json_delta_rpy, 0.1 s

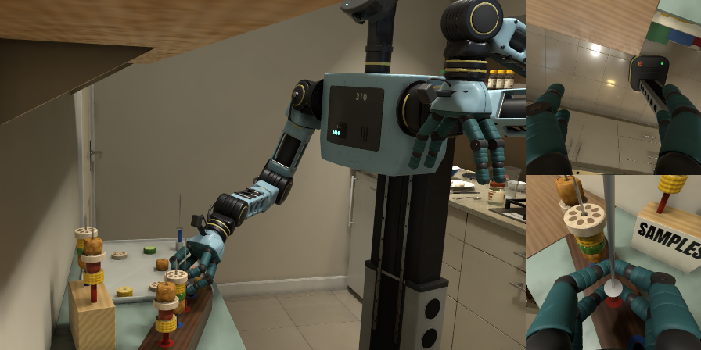R 537 -19 111, 71 41 -57, 50 -87 0, 0, tips 19 -6 129, 19 6 128, -19 11 130, -19 -11 131. L 272 435 427, 0 0 -100, 0 -100 0, 112, tips 19 66 131, 19 -66 131, -19 -66 131, -19 66 131. Base. Camera 937 972 548, -50 -85 -18, -86 50 4

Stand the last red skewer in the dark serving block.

{"right": {"position": {"x": 0.0, "y": 0.4, "z": -7.5}}}
